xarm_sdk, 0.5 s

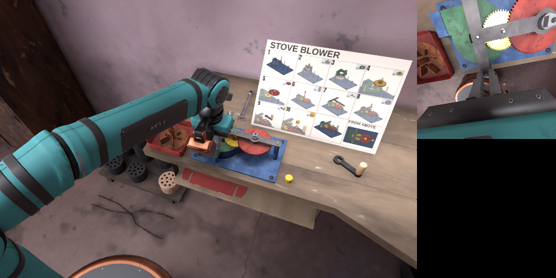R 630 -22 901, 0 -1 -100, 31 -95 1, 12. Camera 235 -382 1583, 45 44 -77, 63 -78 -7
arm.set_servo_cartesian([630.3, -21.7, 901.2, 179.6, 0.1, 18.3])
arm.set_gripper_position(91)

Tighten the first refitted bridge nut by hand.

arm.set_servo_cartesian([630.7, -21.5, 901.1, 180.1, 0.2, 10.9])
arm.set_gripper_position(0)
